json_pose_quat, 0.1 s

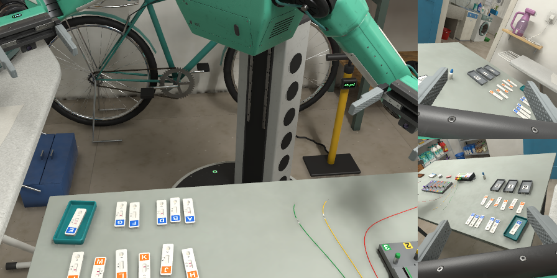R 614 -9 1073, 12 93 -34, 98 -16 -10, 110. L 341 557 1041, 98 -16 -7, -14 -97 20, 110. Camera 965 767 1437, -59 -57 -57, -69 72 0
{"right": {"position": [0.614, -0.009, 1.073], "rotation": [0.401, -0.642, -0.509, -0.411], "gripper": 0.110}, "left": {"position": [0.341, 0.557, 1.041], "rotation": [0.124, 0.732, 0.015, 0.670], "gripper": 0.110}}

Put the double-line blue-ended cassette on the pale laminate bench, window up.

{"right": {"position": [0.624, 0.016, 1.056], "rotation": [0.352, -0.699, -0.489, -0.385], "gripper": 0.096}}
